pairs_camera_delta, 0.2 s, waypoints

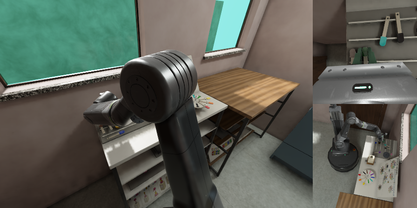R -272 100 699, -32 47 82, 82 -30 49, 17. Base. Head 42 34. Camera 496, 0 -83 -55

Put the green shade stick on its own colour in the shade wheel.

position x=+5 y=-20 z=-11 rotation rx=+0.0 ry=+0.5 rz=+0.6 grip=-17 | base forward=+0 left=+0 turn_left=+0.0
